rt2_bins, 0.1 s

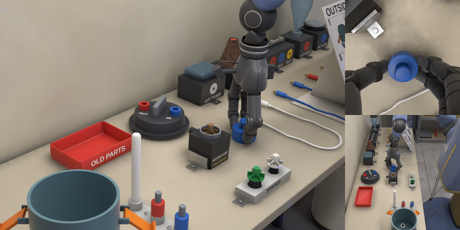R 550 -13 28, 1 0 -100, 76 -64 1, 43, tips 0 -34 176, 15 31 178, -15 32 178. Camera -43 921 616, 58 -67 -46, -74 -67 4

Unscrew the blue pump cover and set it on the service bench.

0 128 128 128 128 128 128 206 128 116 132 128 136 131 128 137 131
